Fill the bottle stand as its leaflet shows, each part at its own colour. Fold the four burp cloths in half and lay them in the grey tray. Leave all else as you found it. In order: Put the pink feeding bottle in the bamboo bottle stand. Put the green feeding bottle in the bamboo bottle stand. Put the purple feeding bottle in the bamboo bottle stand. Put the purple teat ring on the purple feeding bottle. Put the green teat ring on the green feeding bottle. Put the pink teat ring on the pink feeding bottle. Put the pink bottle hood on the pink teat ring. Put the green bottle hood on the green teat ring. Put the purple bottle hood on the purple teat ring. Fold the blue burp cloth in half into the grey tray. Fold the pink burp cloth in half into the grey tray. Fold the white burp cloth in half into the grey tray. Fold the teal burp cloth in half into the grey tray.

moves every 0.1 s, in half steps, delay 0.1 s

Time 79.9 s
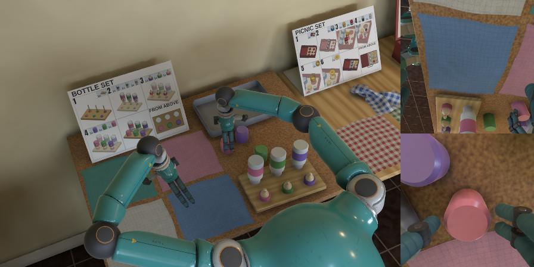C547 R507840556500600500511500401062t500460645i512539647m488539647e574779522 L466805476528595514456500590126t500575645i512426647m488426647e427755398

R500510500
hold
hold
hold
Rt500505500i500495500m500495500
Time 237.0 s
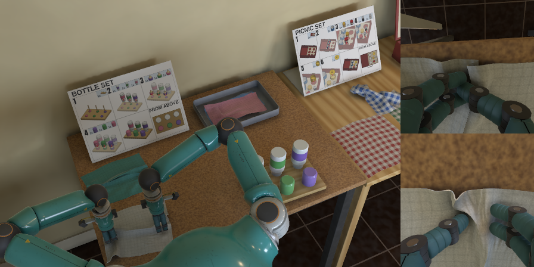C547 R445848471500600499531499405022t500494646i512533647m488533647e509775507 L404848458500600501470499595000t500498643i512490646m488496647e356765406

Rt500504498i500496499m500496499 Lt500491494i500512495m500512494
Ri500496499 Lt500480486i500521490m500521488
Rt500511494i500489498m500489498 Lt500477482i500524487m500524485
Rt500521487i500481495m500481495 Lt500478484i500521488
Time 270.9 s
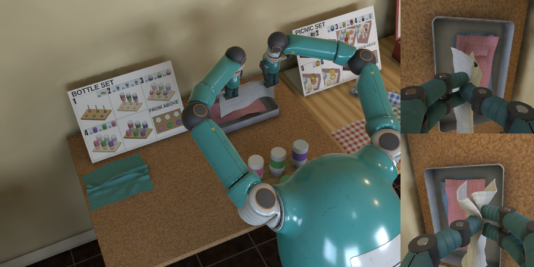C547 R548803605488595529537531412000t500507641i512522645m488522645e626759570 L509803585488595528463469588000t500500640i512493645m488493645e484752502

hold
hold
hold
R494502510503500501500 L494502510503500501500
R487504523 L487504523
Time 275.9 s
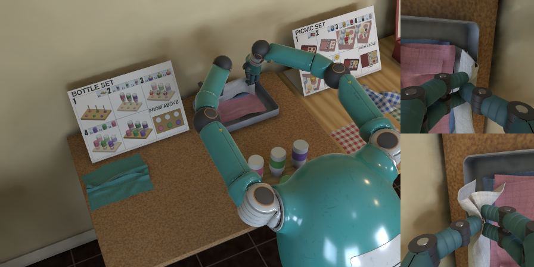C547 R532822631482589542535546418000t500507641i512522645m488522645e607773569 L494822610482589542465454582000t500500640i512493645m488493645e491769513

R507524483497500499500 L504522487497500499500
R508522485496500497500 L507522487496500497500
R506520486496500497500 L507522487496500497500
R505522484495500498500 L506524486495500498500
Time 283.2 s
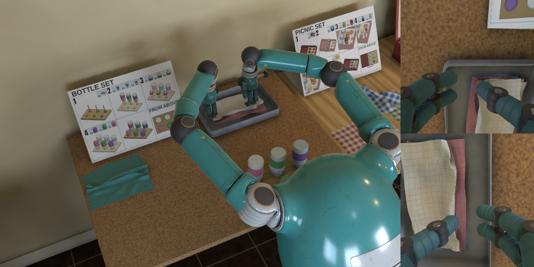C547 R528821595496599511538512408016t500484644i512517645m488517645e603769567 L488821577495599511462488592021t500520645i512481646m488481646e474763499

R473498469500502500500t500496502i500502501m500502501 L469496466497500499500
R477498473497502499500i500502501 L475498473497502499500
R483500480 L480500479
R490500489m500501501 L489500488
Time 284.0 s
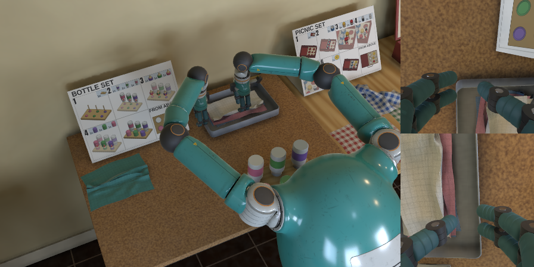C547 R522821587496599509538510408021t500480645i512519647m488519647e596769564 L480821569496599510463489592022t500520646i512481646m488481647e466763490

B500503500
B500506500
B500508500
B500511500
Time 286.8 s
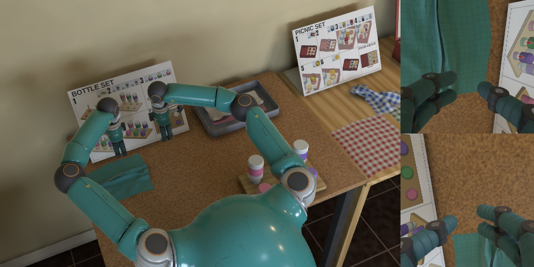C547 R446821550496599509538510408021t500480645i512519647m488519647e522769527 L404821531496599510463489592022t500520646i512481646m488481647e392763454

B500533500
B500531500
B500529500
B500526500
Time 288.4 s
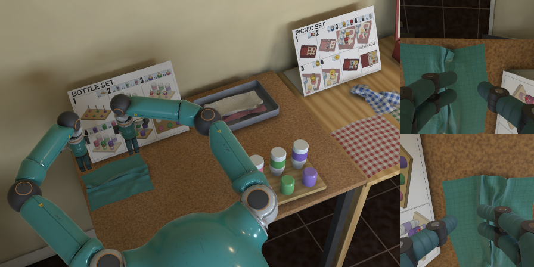C547 R418821536496599509538510408021t500480645i512519647m488519647e492769512 L376821517496599510463489592022t500520646i512481646m488481647e362763439

R495520507503500501500 L496522506503500501500
R495530512505500502500 L494530510505500502500
R494534514506500504500 L495534512505500502500
R492538515506500504500 L496538513505500502500
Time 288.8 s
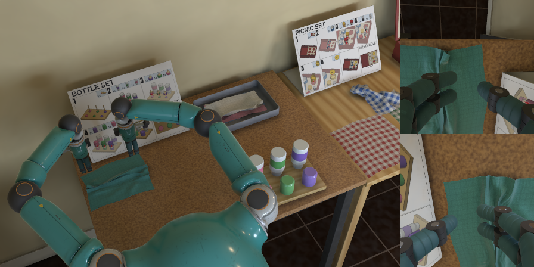C547 R417826538495599512538513408021t500480645i512519647m488519647e492770513 L375826519495599512463487592022t500520646i512481646m488481647e362764439

R490542516505500502500 L494542514506500504500
R490540516505500502500 L493540513506500504500
R492540515505500502500 L495540512505500502500
R494536514505500502500 L497536511505500502500
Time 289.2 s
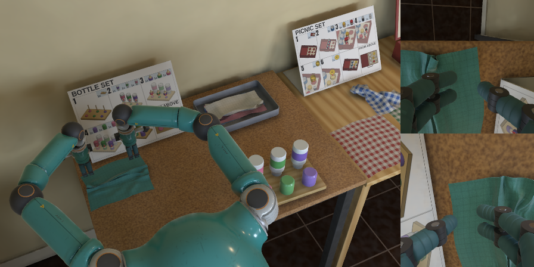C547 R415834541494599516537517409021t500480645i512519647m488519647e491775513 L374834522493598516463482591022t500520646i512481646m488481647e362769440

R493532513506500504500 L497534511505500502500
R496530509 L497530508
R497530504 L497528504
R499526503 L498526501
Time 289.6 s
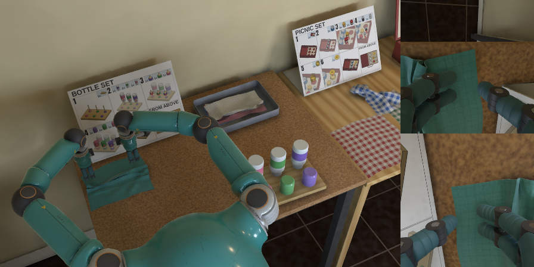C547 R414842544492598519537521409021t500480645i512519647m488519647e490779513 L373842524492598519463480591022t500520646i512481646m488481647e361772441

R500522500 L500522500
R500518500 L500518500
R500516500 L500516500
R500512500 L500512500
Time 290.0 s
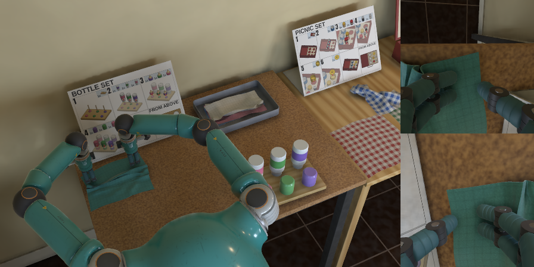C547 R414846544492598519537521409021t500480645i512519647m488519647e490782513 L373846524492598519463480591022t500520646i512481646m488481647e361775442

R500510500 L500508500
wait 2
Ri500501500
hold
Rm500501500 Li500500501
R497502504 L498504505
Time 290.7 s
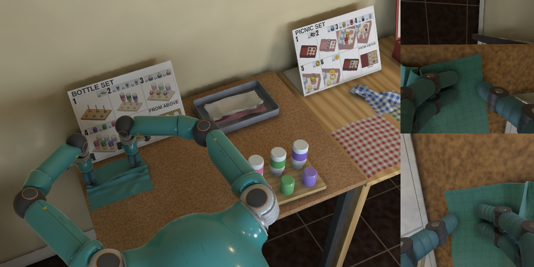C547 R414848544492598519537521410021t500480645i512518646m488518646e490783513 L373848524492598519463480591022t500520646i512481646m488481646e361776442

R496502506 L497504511
R496502509i500501500 L494504514
R495502512 L493504517
R496504513 L492506520
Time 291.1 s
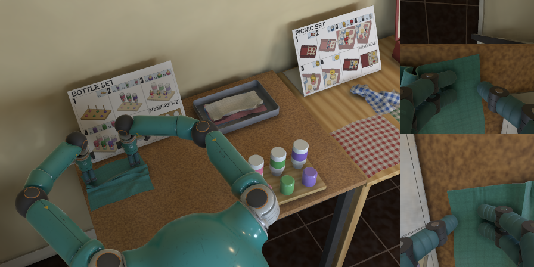C547 R413848545492598519537521409022t500480645i512520647m488520646e489783513 L373847525492598519463480591023t500520646i512479647m488481646e362776443

R496504513 L492506520i500502500
R496504513 L491506518i500503500
R494504514m500499500 L491506518
R495504512i500498500m500498500 L490506516i500504500
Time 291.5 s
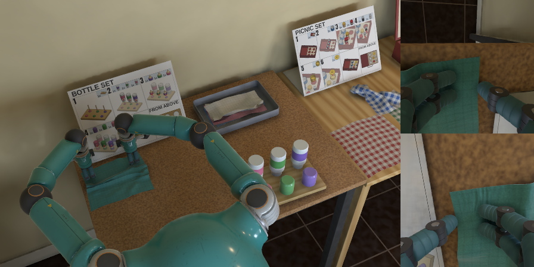C547 R412848547492598519537520409023t500480645i512521647m488520646e487784512 L371847529492598519463480591023t500520646i512479647m488481646e364777446

R495504512 L492506515
R495504512i500497500 L492506515i500504499
R497504511 L493504513
R497504508i500496500m500501500 L494504510
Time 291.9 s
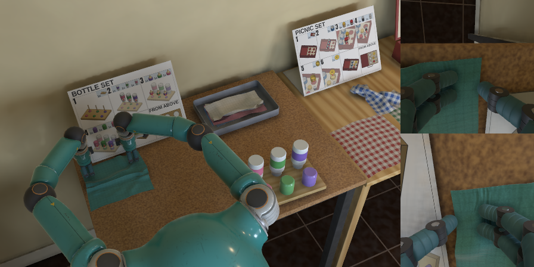C547 R411848549492598519537520409022t500480645i512521647m488518646e485784510 L370847532492598519463480591022t500520646i512481647m488481646e366778448

R497502508m500501500 L496504509
Li500501500
L497504504i500499500
Li500498500m500502500
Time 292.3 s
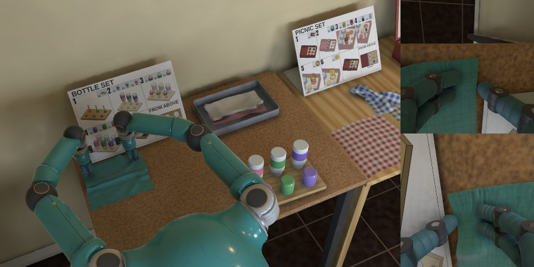C547 R411848550492598519537521409021t500480645i512518647m488519646e484784510 L369847533493598519463480591021t500520646i512483646m488480647e367779449

hold
L499502503
R498490501 L498492501m500503500
R499478498i500501500 L500480500
R504466491497500499500 L504468494m500501500
R509462482495500498500i500502500 L508464485497500499500m500499500
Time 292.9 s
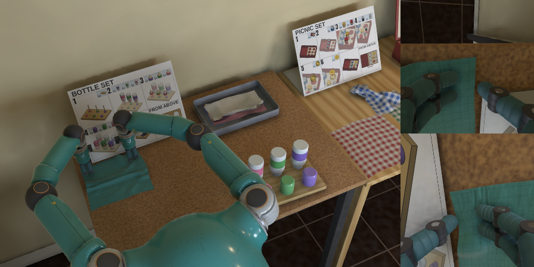C547 R411846550492598519537521409021t500480645i512517647m488519646e484783510 L369846533492598519463480591021t500520646i512482646m488482647e367778449

R513466473494500496500 L511464474492500497500m500499500
R515470463491500496500 L517468467489500497500
R517470460488500495500 L517470464488500495500e495474489
R517472460488500495500 L519472463488500495500
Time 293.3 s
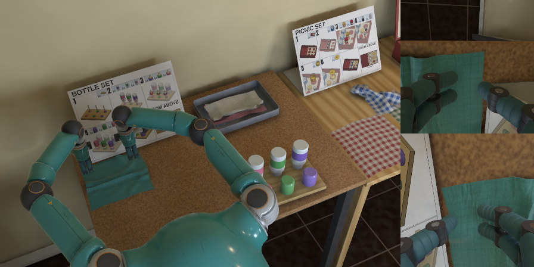C547 R414838544494599514538516409022t500480645i512519647m488519646e488779512 L372838528494599514463484591022t500520646i512481646m488481647e365773446

R517474462488500495500 L517474464488500495500
R515474463488500495500 L515474468488500495500
R515478468489500497500 L513478473489500497500
R512482471492500497500 L512480476492500497500
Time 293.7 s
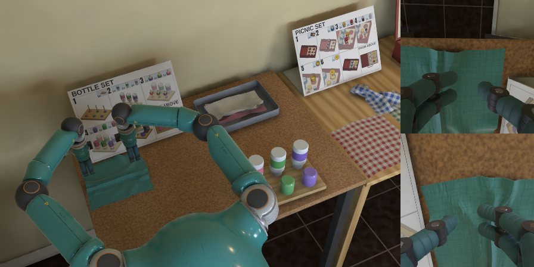C547 R417832535498600506538506408022t500480645i512519647m488519646e491775513 L376832520498600506462494592022t500520646i512481646m488481647e364769443

R510484477494500496500 L511484478494500496500
R507488483494500496500 L509488482494500496500
R504494491 L504494491
hold
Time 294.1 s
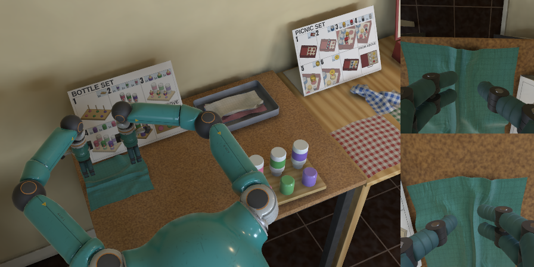C547 R419828530500600501538501408022t500480645i512519647m488519646e492773514 L378828515500600501462499593022t500520646i512481646m488481647e364767442

R500500500
hold
hold
hold
R500510500t500491500i500508500m500508500 L502510499t500505500i500495500m500495500
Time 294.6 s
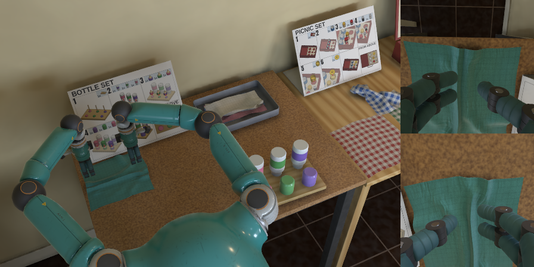C547 R420828530500600500538500408022t500480645i512519647m488519646e492773513 L378828515500600500462500593022t500520646i512481646m488481647e364767442

R497520499500502500500t500490500i500509500m500509500 L503518496
R497528499i500508500 L504528495
R498532501 L506532495
R497536499 L508536494
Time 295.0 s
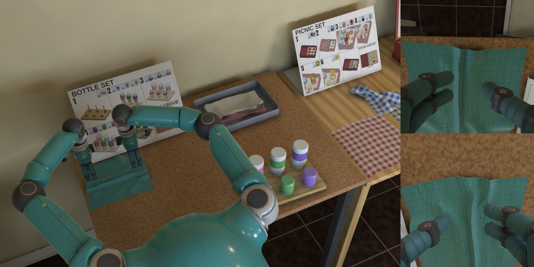C547 R419833530500600500537500407039t500471646i512527647m488527646e492775514 L379833514500600500462500593031t500525646i512477646m488477647e363768442

R496536500500502500500 L508536494
R497536499 L506534495
R497532499 L504532495
R498530501 L504530498
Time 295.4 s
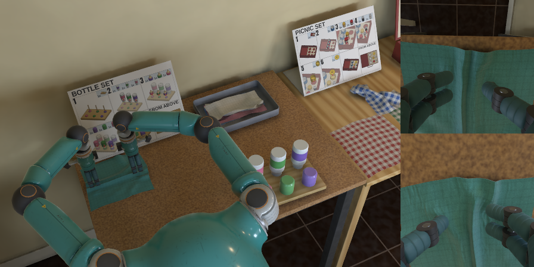C547 R419841529500600500536500407041t500470645i512528647m488528646e491779514 L381840513500600500462500593031t500525646i512477646m488476647e362771441

R500526500 L502528499
R500524500 L502524499
R500520500 L502520499
R500518500 L500518500
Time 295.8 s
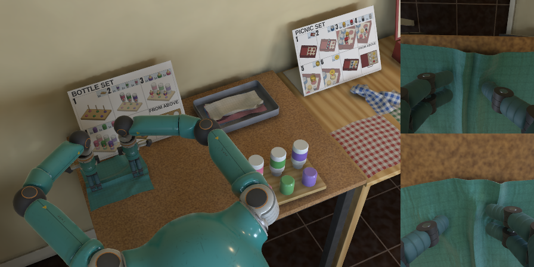C547 R418846529500600500536500407041t500470645i512528647m488528646e491782514 L381846513500600500462500593031t500525646i512477646m488476647e362774442

R500514500 L498516501
R500512500 L500512500
R500508500 L500508500
hold
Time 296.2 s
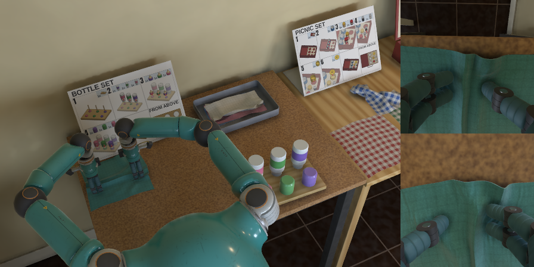C547 R419849529500600500536500407041t500470645i512529647m488528646e491784514 L381848513500600500462500593031t500525646i512477646m488476646e362776442

Li500499501
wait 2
Rt500505500i500495500m500496500 Lt500495500i500504501m500504501
R500508500 L500508500m500504500
Lt500495500i500505500m500505500
Rt500501500i500495500m500496500 Lt500495500i500505500m500505500
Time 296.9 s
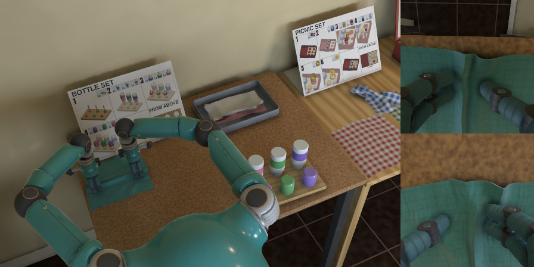C547 R419849529500600500536500407039t500471646i512527647m488527646e491784514 L381848512500600500462500593027t500522646i512478647m488478647e362776442

Ri500495500m500496500 Lt500495500i500505500m500505500
Rm500496501 Lt500495500i500501500m500506500
Ri500499500m500496501 Lt500495500
Rm500495500 Lt500495500m500501500
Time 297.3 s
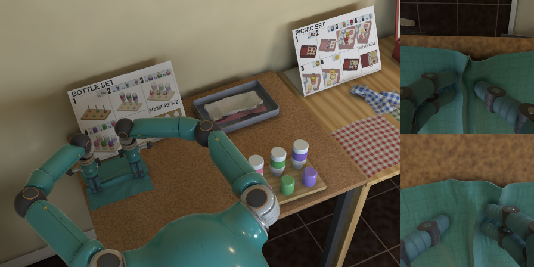C547 R419848529500600500536500407037t500471646i512526647m488523647e491784514 L381848512500600500462500593020t500517646i512480647m488479647e362776442

Rm500494500 Lt500495500m500501499
Rt500507498i500494498m500494498 Lt500495500
Rt500520493i500485495m500485494 Lt500495500
Rt500531487i500476491m500475490 Lt500494500i500501500m500501500
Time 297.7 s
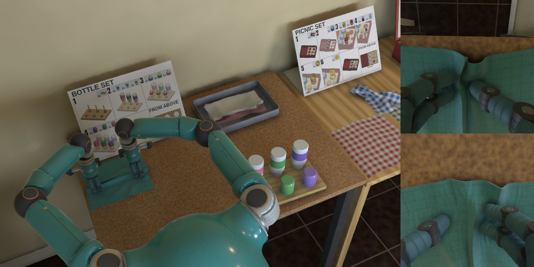C547 R419848529500600500537500407034t500472645i512525647m488522647e491784514 L381848512500600500462500593015t500511646i512479647m488479647e362776442

Rt500528486i500477491m500474490 Lt500494500i500501500
Rt500519491i500483494m500482493 Lt500494500i500501500
Ri500487496m500484494 Lt500497499m500501500
R499502503t500515493m500483494 Lt500486493i500512497m500511497
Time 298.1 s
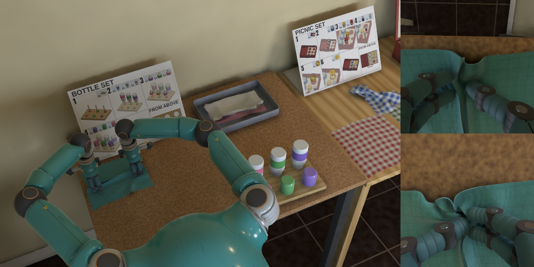C547 R419849529500600500537500407000t500494638i512507641m488507642e491784514 L381848513500600501462499593012t500507647i512477647m488479647e362776442

Rt500516492i500486495m500482493 Lt500475484i500522492m500520492
Rt500517491i500486494m500482492 Lt500470478i500528489m500525489
Rt500518490i500485493m500481491 Lt500475482
Rt500519489i500484492
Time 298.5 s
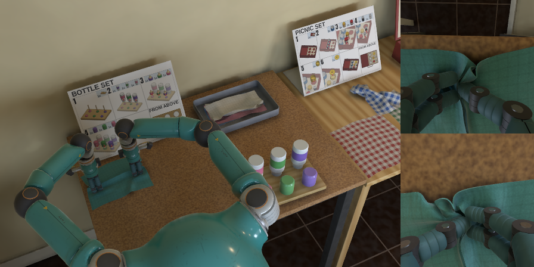C547 R418849529500600500537500407000t500494640i512506643m488506643e491784514 L381849512500600500462500593000t500499642i512482645m488485645e362776442

hold
Rm500480490
Rt500519489
Ri500484492
Rt500520488
hold
Ri500483491
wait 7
R501498502 L498498501
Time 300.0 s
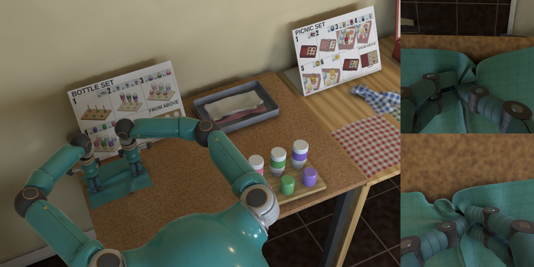C547 R418849529500600500537500407000t500494641i512505643m488505644e491784514 L381849512500600500462500593000t500498642i512482645m488485645e362776442

R501490502 L498490501
R501480502t500520488m500480489 L498478501i500523490
R503472501 L500470500e502476495
R504468498 L500466500e503476496
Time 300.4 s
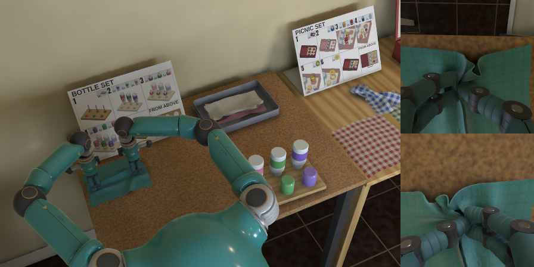C547 R418846529500600500536500407000t500494641i512505643m488504644e491783514 L381845513500600500462500593000t500499642i512482645m488485645e362775442

R504468498 L500466500
R502468499500500500500 L497468499
R502464499 L498466501
R504468498t500521488 L500466500
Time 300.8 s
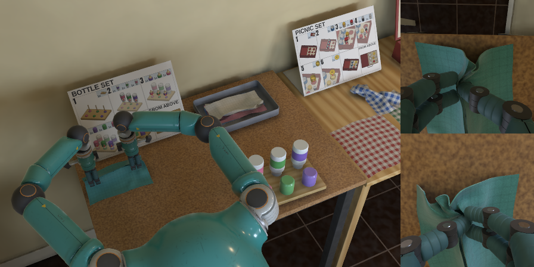C547 R419838529500600500536500407000t500495641i512505643m488504644e492779514 L381838513500600500462500593000t500499642i512482645m488485645e362770441

R502468499 L500466500
R502468499m500480489 L498468501
R502468499t500521487i500482491m500479489 L498468501
R502466499500498500500 L498466501
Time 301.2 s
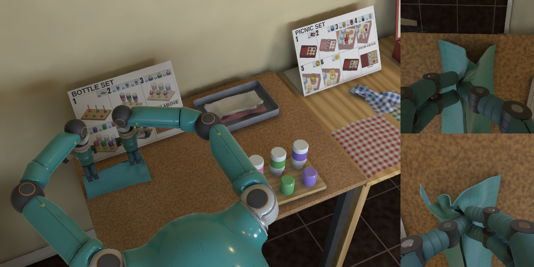C547 R419831528500600500536500407000t500495641i512505644m488504644e492775514 L381831513500600500462500593000t500499642i512482645m488485645e363767441

R501466497i500481490m500479489 L498466501
R501468497t500522486m500479488 L500466500
R502468499m500479488 L499468498
R502466499 L498468501
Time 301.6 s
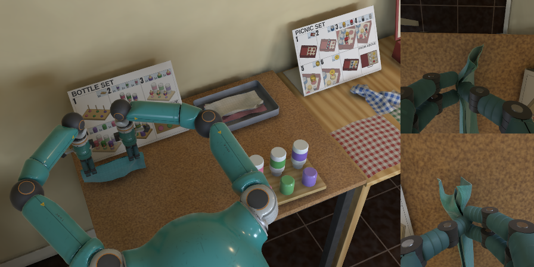C547 R419824528500600500537500407000t500495641i512504644m488503644e492772513 L381823513500600500462500593000t500499642i512482645m488485645e363764440

R504468498i500482490 L498466501
R504468498 L498468501
R502470499 L500470500
R502476499 L500474500
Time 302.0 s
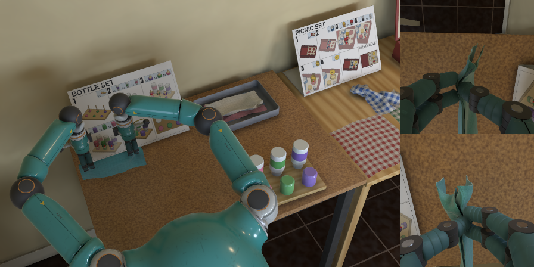C547 R420816528499600500537500407000t500495641i512504644m488503644e492768512 L381816513500600500462500593000t500498642i512482645m488485645e364762440

R502480499 L498478501
R500482500 L498482501
R500486500500498500500 L498486501
R502492499 L498492501
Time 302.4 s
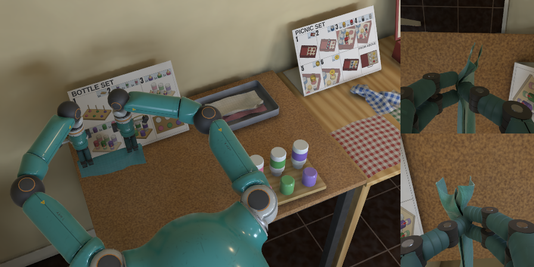C547 R420812527500600500537500407000t500495641i512504644m488503644e492765512 L381811513500600500462500593000t500498642i512482645m488485645e365760441

hold
L499500498
hold
hold
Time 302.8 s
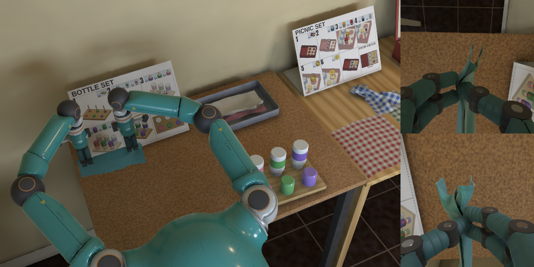C547 R420811527499600500538500408000t500495641i512504644m488503644e492765511 L381810513500600500462500593000t500498642i512482645m488485645e365759441

hold
hold
hold
hold
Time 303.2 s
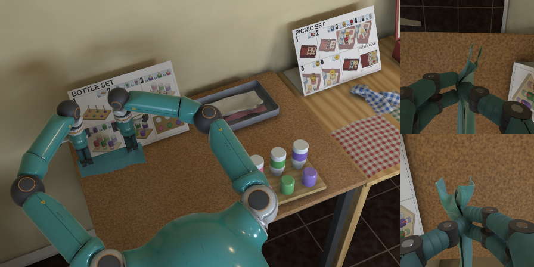C547 R420811527499600500538500408000t500495641i512504644m488503644e492765511 L381810513500600500462500593000t500498642i512482645m488485645e365759441

hold
hold
hold
hold
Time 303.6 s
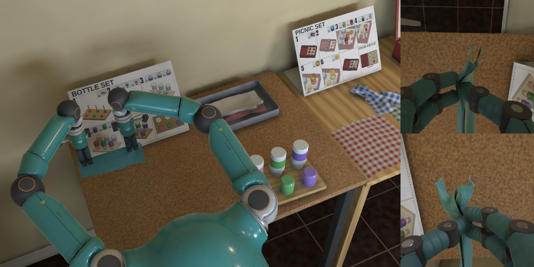C547 R420811527499600500538500408000t500495641i512504644m488503644e492765511 L381810513500600500462500593000t500498642i512482645m488485645e365759441

hold
R508498507503500501500 L506498508503500501500
R517496516505500502500 L517496516506500504500
R526494525508500503500 L524492521507500505500
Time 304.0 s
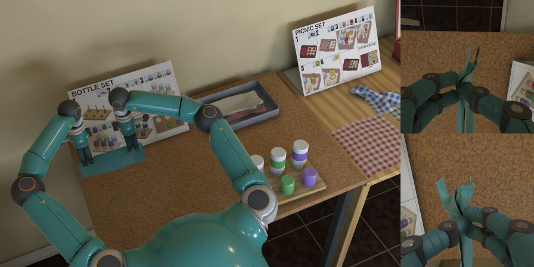C547 R421811528499600501538502408000t500495641i512504644m488503644e493765512 L382810514500600502462498593000t500498642i512482645m488485645e366759441

R531492529511500503500 L529492526509498504500
R533490530512500505500 L533490530511498503500
R537490533512500505500 L534490532512500505500
R537490533512500505500m500479488 L537488533512500505500e523486513
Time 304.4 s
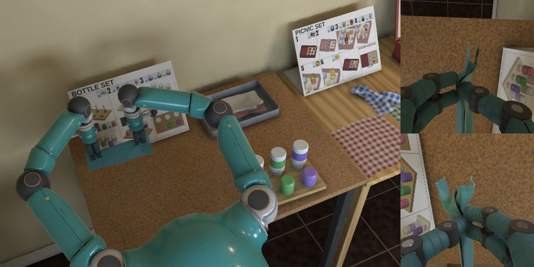C547 R428809534496599509538510408000t500495641i512504644m488503644e501763515 L389808520496600509462491592000t500498642i512482645m488485645e369758444

R537490533511500503500e548488509 L536488531513498504500
R537490533511498503500 L534490532513498504500
R534490532512498505500 L534490532512500505500
R534492532512500505500 L534492532512500505500
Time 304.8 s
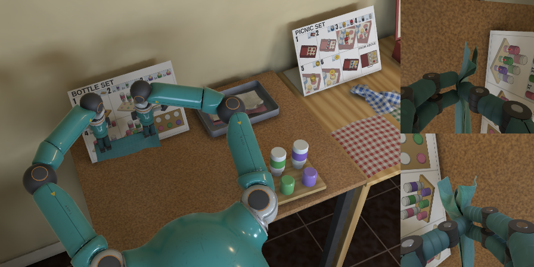C547 R435806542492598518538519410000t500495641i512504644m488503645e511761517 L396806528493598518462481590000t500498642i512482645m488485645e374755447

R532490531511500503500 L533490528512500505500
R529492526508500503500 L528492524509500504500
R524494521508500503500 L523492522509500504500
R521494519508500503500 L519494519508498503500
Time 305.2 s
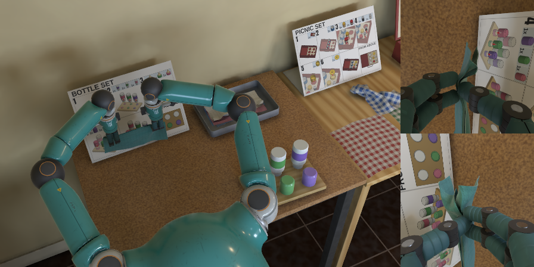C547 R442805548489596525538527411000t500495641i512504644m488503645e519760519 L403804534489596525463473589000t500498642i512482645m488485645e379754451

R517494516505500502500 L516496514505500502500
R509498509 L508498507503500501500
hold
hold
